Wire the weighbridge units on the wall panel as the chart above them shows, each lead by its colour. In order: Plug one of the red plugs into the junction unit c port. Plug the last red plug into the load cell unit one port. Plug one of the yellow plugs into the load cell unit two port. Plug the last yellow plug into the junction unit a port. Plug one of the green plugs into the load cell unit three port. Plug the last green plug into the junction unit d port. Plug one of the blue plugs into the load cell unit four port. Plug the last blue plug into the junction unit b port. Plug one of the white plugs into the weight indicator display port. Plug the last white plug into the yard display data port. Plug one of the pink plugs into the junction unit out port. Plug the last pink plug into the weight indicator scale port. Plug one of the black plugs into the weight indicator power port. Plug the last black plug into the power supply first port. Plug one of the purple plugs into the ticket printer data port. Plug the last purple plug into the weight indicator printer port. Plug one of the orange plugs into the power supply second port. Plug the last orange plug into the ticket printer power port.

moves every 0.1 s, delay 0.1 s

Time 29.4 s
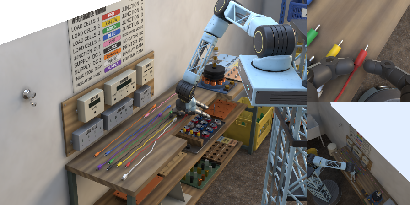C527 R549814817508583555600491499013t500481658i530622660m500517660r470625657e596658808

Rt500504500m500495500
Rt500504500m500495500
Rt500501498m500497498
Rt500505496i500500499m500490494r500495505
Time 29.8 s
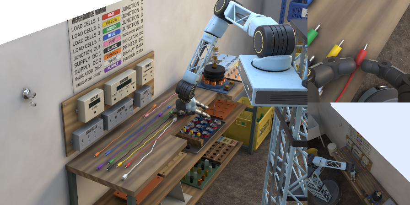C527 R549814817508583555600491499006t500483659i530622660m500512661r470625657e596658808

Rt500508494i500496503m500486491r500493506
R500500500t500505496i500495504m500491495r500493506
Rt500507496i500497502r500492506
Rt500505498m500495499r500493505
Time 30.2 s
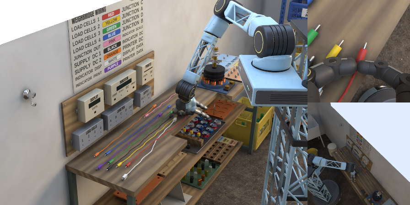C527 R549814817508583555600491499000t500486656i530615665m500505656r470619662e596658808

Ri500501499m500494498r500493505
Rt500501502i500514489m500502504r500510492
Rt500504502m500501504
Rt500504501r500511491
